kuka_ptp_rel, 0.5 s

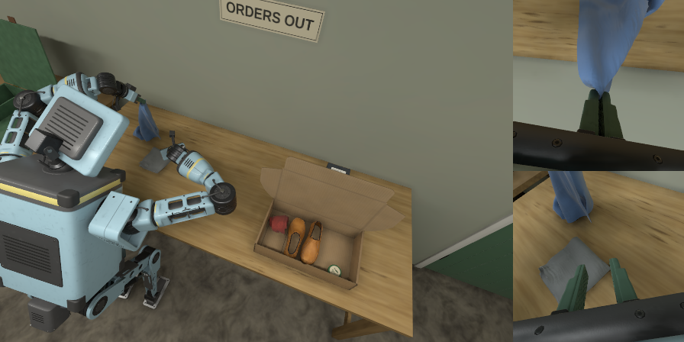R joints 129 66 -97 131 66 -39 32, 512 -158 126, 55 57 -61, 72 -70 0, 31. L joints 142 21 -90 81 81 -72 -134, 671 50 250, 58 -19 -79, 30 95 0, 3. Torso joints 320. Base. Camera -200 -740 1071, 60 11 -79, 26 -96 6

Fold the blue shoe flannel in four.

R: PTP_REL {A1 -4.91, A2 -5.23, A3 1.36, A4 -2.28, A5 -16.73, A6 5.40, A7 12.58}
L: PTP_REL {A1 2.14, A2 -0.73, A3 1.61, A4 -2.28, A5 1.98, A6 -2.33, A7 -1.98}
L: GRIP(0.0)
SET_torso({t1 -3.0})
